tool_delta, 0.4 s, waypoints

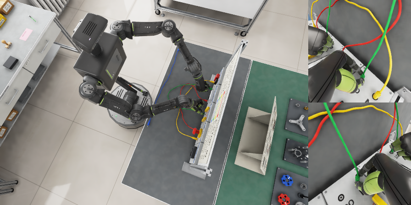R 237 1216 311, 61 54 -57, 30 51 80, 0, tips 10 36 124, 16 56 127, 7 45 63, -10 43 56, -22 41 51. L 297 1214 490, 81 59 2, 30 -43 85, 0, tips 11 -37 123, 16 -57 125, 7 -45 62, -10 -43 56, -22 -42 51. Base. Camera 1290, -7 95 30, 100 7 0

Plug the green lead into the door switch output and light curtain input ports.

R503501497500500500500t507527489i506472487m500500500r500500500l500500500 L500501501500500500500t504477490i505524488m500500500r499500500l500500500 B500500500
